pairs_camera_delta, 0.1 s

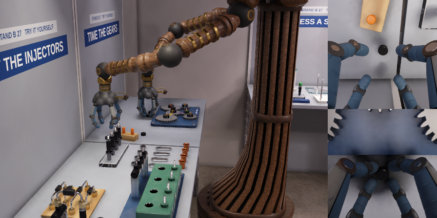R -99 29 2419, 1 96 29, -80 18 -57, 34, tips 0 -25 179, 29 0 179, 0 28 179, -29 0 179. L -300 75 2031, 0 96 29, 59 23 -77, 78, tips 0 49 179, 49 0 179, 0 -49 179, -49 0 179. Base. Camera 742, 0 -96 -29

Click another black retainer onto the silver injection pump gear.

R: position x=-1 y=+2 z=+1 rotation rx=+0.0 ry=-0.1 rz=+0.2 grip=-11 thumb thumb_x=+0 thumb_y=+5 thumb_z=+0 index index_x=-6 index_y=+0 index_z=+0 middle middle_x=+0 middle_y=-6 middle_z=+0 ring ring_x=+6 ring_y=+0 ring_z=+0 | L: position x=+0 y=+0 z=+0 grip=-1 thumb thumb_x=+0 thumb_y=+0 thumb_z=+0 index index_x=+0 index_y=+0 index_z=+0 middle middle_x=+0 middle_y=+0 middle_z=+0 ring ring_x=+0 ring_y=+0 ring_z=+0 | base forward=+0 left=+0 turn_left=+0.0
